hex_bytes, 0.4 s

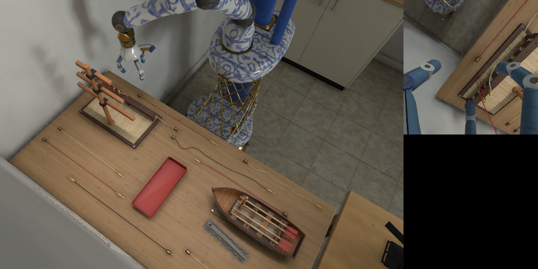R -238 991 841, 5 100 -3, -43 -1 -90, 94, tips 0 -60 147, 46 26 147, -45 26 147. Base. Camera 1152, 5 88 47, 100 -6 0

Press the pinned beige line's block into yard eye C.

9457CF7E27FC8B0A0791280088D8007607A68008A67A6800800800800
